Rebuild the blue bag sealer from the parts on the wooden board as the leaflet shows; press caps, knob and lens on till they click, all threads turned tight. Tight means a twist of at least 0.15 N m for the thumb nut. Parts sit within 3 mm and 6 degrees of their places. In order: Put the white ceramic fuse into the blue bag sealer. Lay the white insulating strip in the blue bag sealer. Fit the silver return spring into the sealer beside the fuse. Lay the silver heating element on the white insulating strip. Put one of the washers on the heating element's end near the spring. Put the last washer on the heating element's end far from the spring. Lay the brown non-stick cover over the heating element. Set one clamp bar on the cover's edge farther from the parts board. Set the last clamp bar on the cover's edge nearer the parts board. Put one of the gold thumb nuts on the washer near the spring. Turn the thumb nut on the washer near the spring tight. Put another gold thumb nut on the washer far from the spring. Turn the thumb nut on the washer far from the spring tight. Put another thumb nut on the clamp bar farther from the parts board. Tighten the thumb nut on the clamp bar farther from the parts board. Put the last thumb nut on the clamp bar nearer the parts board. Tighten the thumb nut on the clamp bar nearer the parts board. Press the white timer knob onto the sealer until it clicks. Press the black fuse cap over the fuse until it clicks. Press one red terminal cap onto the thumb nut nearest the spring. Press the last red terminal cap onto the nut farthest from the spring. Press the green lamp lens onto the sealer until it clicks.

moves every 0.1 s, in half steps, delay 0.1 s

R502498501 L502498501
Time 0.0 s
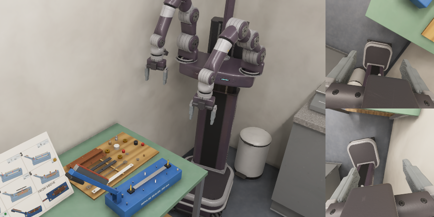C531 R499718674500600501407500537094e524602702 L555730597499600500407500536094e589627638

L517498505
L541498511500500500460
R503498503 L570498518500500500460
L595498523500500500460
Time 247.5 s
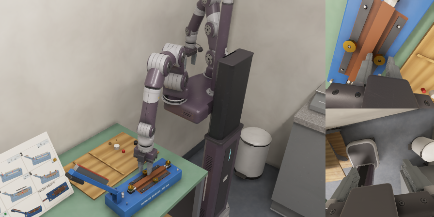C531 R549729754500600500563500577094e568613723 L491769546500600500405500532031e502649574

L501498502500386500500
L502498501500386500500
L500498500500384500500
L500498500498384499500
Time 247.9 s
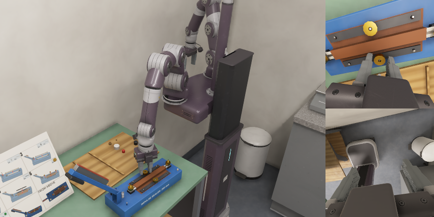C531 R549729754500600500563500577094e568613723 L491769546500600500412500452031e502648573

L499498502498384499500
L499498502500386500500
L501500502500386500500
L502500501500384500500
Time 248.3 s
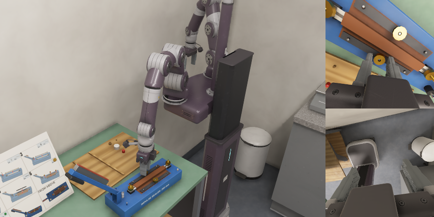C531 R549729754500600500563500577094e568613723 L491769546500600500477500403031e502648573

L502500501500386500500
L500500500500392500495
L499500502500428500500
L499498502498468499495
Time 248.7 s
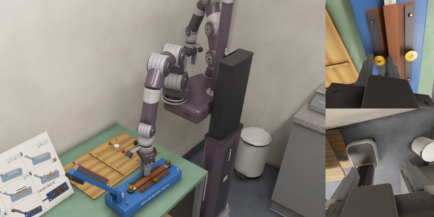C531 R549729754500600500563500577094e568613723 L491770546500600500553500415026e502649573

L501498502498498499500
L502498501500518500495
L502498501502556501500
L502498501500594500500
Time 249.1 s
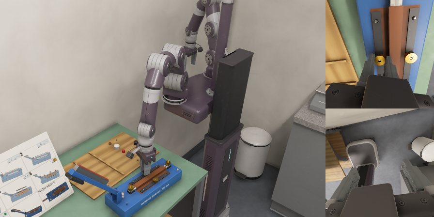C531 R549729754500600500563500577094e568613723 L491770546500600500544500410022e502649573

L502498501500614500500
Re500500500 L502498501500614500500e502504507
L502498501500616500500
L500498500500616500500
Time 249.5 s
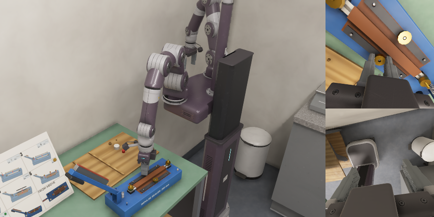C531 R549729754500600500563500577094e568613723 L491770547500600500473500404022e502649574

L500498500500616500500
L500498500500616500500
L500498500500616500500
L500498500502616501500
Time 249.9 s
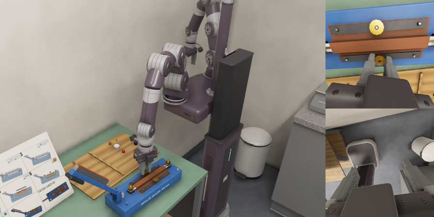C531 R549729754500600500563500577094e568613723 L491770547500600500411500455022e502649574

L500498500502616501500
L500498500500616500500
L500498500499616502500
L500498500499614502500
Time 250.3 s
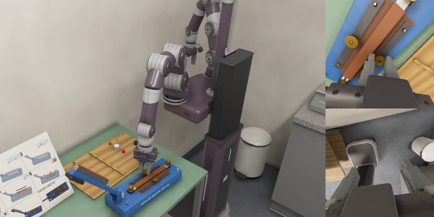C531 R549729754500600500563500577094e568613723 L491770547500600500407500537022e502649574

L500498500500614500500
L500498500500616500500
L500498500500616500500
L500498500499616502500
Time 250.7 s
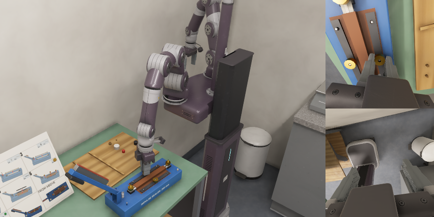C531 R549729754500600500563500577094e568613723 L491770547500600500475500597022e501649573

L500498500499616502500
L500498500500616500500
L500498500500614500500
L500498500500616500500
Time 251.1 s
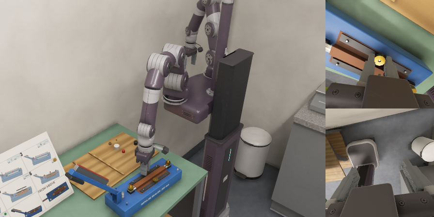C531 R549729754500600500563500577094e568613723 L491770547500600500545500589022e502649573

L500498500499618502500
L500498500499616502500
L500498500500614500500
L500498500500608500500
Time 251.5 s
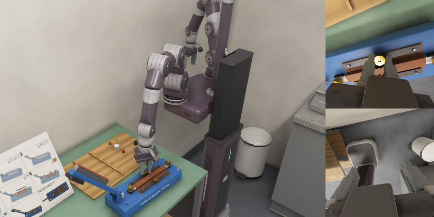C531 R549729754500600500563500577094e568613723 L491770546500600500599500515022e501649573

L500498500500568500500
L500498500499528502500
hold
hold
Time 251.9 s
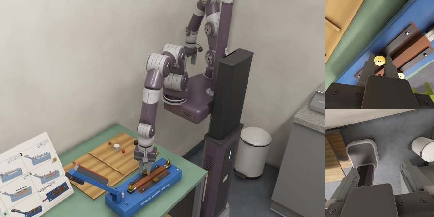C531 R549729754500600500563500577094e568613723 L491770546500600500599500484022e501649573

L500498500500496500510
L500498500500486500509
L500498500500448500500
L501498502500408500500
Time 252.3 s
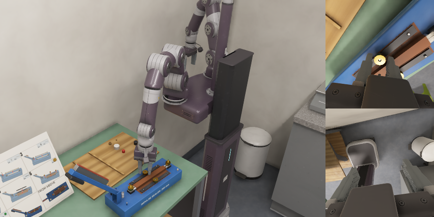C531 R549729754500600500563500577094e568613723 L491770546500600500600500493031e501649573

L501498502498388499500
L501496502499386498500
L501498502500386500500
L501498502500386500500
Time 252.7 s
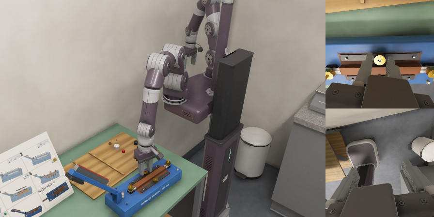C531 R549729754500600500563500577094e568613723 L491769546500600500575500566031e501648573

L501498502500384500500
L500498500500384500500
L500498500500384500500
L500498500500384500500
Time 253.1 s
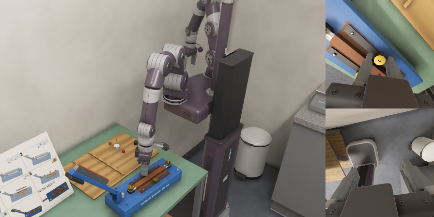C531 R549729754500600500563500577094e568613723 L491769546500600500501500600031e502648573

L501500502500386500500
L501500502500386500500
L501498502500384500500
L500498500500384500500
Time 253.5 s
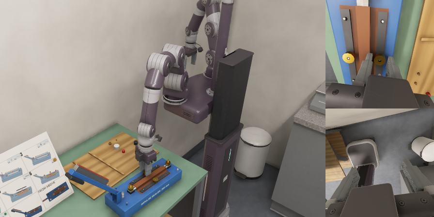C531 R549729754500600500563500577094e568613723 L491770546500600500427500568031e502648573

L500498500500386500500
L499498502500384500500
L501498502500384500500
L502498501500384500500
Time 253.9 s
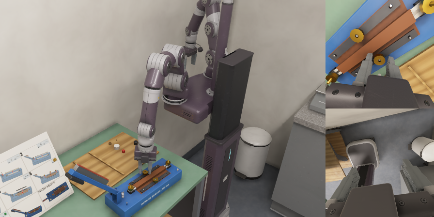C531 R549729754500600500563500577094e568613723 L491769546500600500400500492031e501648573

L500498500500384500500
L500498500500386500500
L499500502500384500500
L501500502500384500500
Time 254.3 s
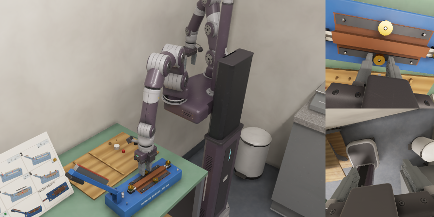C531 R549729754500600500563500577094e568613723 L491769546500600500439500421031e501648573

L502498501498384499500
L500498500499384498500
L499498502500384500500
L499500502500390500495
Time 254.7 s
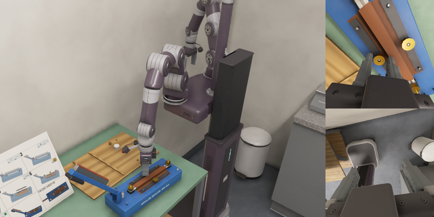C531 R549729754500600500563500577094e568613723 L491770546500600500519500402031e501648573

L502500501500426500500
L500500500500468500500
L500498500500498500500
L499498502500518500495
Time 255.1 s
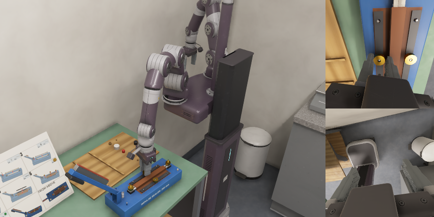C531 R549729754500600500563500577094e568613723 L491770546500600500558500419026e501648572

L501498502500558500500
L502498501500594500495
L502498501499612502500
L502498501499614502500
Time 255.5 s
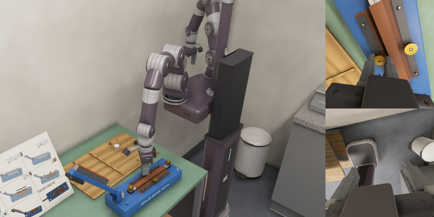C531 R549729754500600500563500577094e568613723 L491770547500600500515500401022e501648572

L502498501500616500500
L502498501500616500500
L502498501500616500500
L502498501500614500500
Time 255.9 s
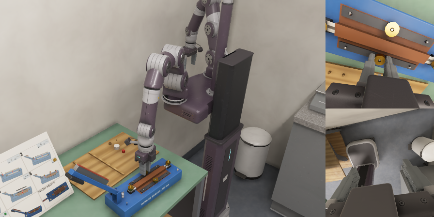C531 R549729754500600500563500577094e568613723 L491770547500600500429500430022e501648572

L502498501500614500500
L502498501500616500500
Re500500500 L501498498500618500500e503504505
L501498498500616500500
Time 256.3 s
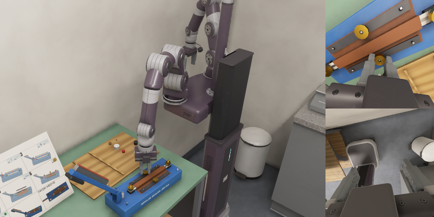C531 R549729754500600500563500577094e568613723 L491770547500600500400500495022e501648572

L500498500499616502500
L500498500499614502500
L500498500500614500500
L500498500500614500500
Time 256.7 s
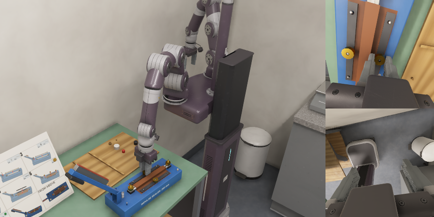C531 R549729754500600500563500577094e568613723 L491770547500600500430500571022e501649573

L500498500500616500500
L500498500500616500500
L500498500500616500500
L500498500500614500500
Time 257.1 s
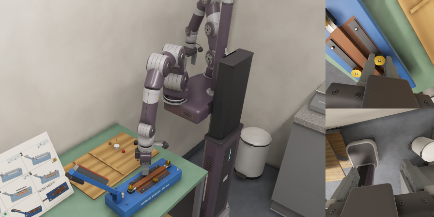C531 R549729754500600500563500577094e568613723 L491770547500600500516500599022e501649573

L500498500500614500500
L500498500502616501500
L500498500502616501500
L500498500500616500500
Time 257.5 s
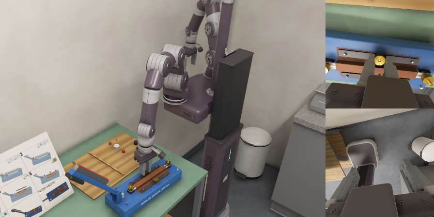C531 R549729754500600500563500577094e568613723 L491770546500600500578500563022e501649572

L500498500499616502500
L500498500499608502500
L500498500499570502500
hold
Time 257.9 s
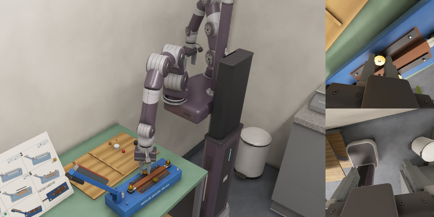C531 R549729754500600500563500577094e568613723 L491770546500600500600500490022e501649572

hold
L502498501500500500500
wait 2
L502498501500496500510
L502498501500486500509
